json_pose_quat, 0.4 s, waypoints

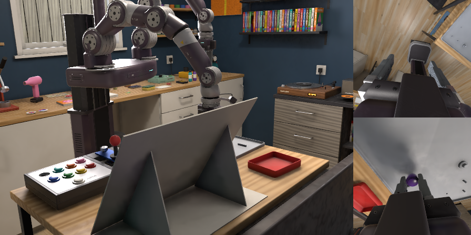R 537 -234 874, 1 0 -100, -83 56 -1, 32. L 380 191 1087, 0 0 -100, 0 -100 0, 94. Base. Camera 886 -1358 1263, -38 89 -25, 92 39 -3
{"right": {"position": [0.537, -0.234, 0.874], "rotation": [0.004, -0.470, 0.883, -0.004], "gripper": 0.032}, "left": {"position": [0.380, 0.191, 1.087], "rotation": [0.001, -1.000, 0.000, 0.001], "gripper": 0.094}, "base": [0.000, 0.000, 0.000]}

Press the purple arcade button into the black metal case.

{"right": {"position": [0.483, -0.298, 0.936], "rotation": [0.002, -0.469, 0.883, -0.003], "gripper": 0.000}, "left": {"position": [0.380, 0.190, 1.087]}}
